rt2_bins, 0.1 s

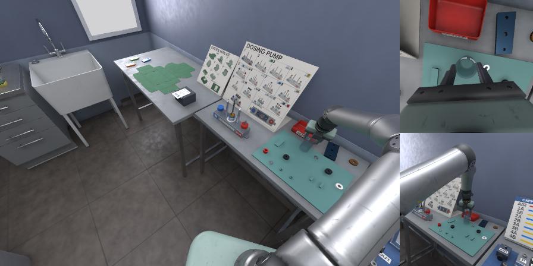R 676 -260 86, 26 -11 -96, -38 -92 0, 49. Base. Camera 9 169 729, 65 17 -74, 25 -97 0

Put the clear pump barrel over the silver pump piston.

0 128 128 131 128 128 128 152 128 128 128
